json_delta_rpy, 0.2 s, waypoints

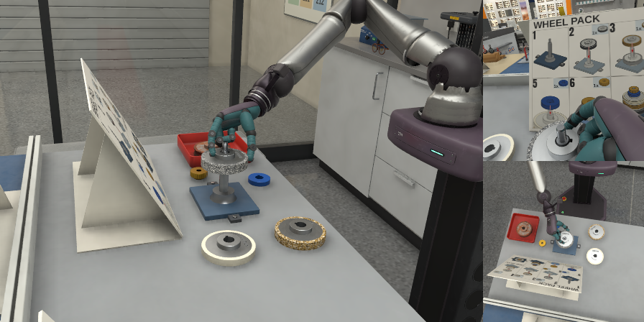R 558 -89 117, 27 66 -70, 96 -23 15, 45, tips 13 5 124, 14 86 125, 6 45 63, -10 43 56, -22 42 51. Base. Camera 935 792 504, -38 -84 -39, -92 40 5

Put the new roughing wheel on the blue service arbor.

{"arm": {"position": {"x": -0.8, "y": -1.8, "z": -50.0}, "rotation": {"roll": -0.1, "pitch": -0.3, "yaw": -0.7}, "grip": 0.31, "thumb": {"thumb_x": 2.9, "thumb_y": 30.4, "thumb_z": -3.8}, "index": {"index_x": 3.8, "index_y": -30.7, "index_z": -5.1}, "middle": {"middle_x": 0.0, "middle_y": 0.0, "middle_z": -0.1}, "ring": {"ring_x": -0.1, "ring_y": 0.2, "ring_z": 0.0}, "little": {"little_x": 0.3, "little_y": 0.0, "little_z": -0.1}}, "base": {"forward": -0.2, "left": 0.2, "turn_left": 0.0}}
